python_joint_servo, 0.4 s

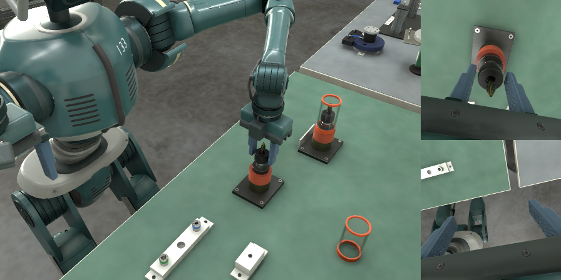R joints 146 72 -101 128 -49 111 -118, 257 -282 343, 0 0 -100, 0 -100 0, 110. L joints 109 56 -114 123 -86 77 -29, 377 221 118, 0 0 -100, 100 -5 0, 44. Torso joints 414. Base. Camera 707 -419 767, -46 61 -65, 80 60 0
right.servo_j([2.545, 1.263, -1.768, 2.242, -0.859, 1.942, -2.053])
right.gripper.move(0.110)
left.servo_j([1.897, 0.977, -1.995, 2.143, -1.498, 1.349, -0.505])
left.gripper.move(0.044)
torso.move(0.414)
base.move(0.000, 0.000, 0.000)

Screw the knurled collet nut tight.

right.servo_j([2.543, 1.265, -1.769, 2.245, -0.861, 1.939, -2.053])
left.servo_j([1.892, 0.978, -1.994, 2.142, -1.500, 1.347, 0.363])
torso.move(0.415)
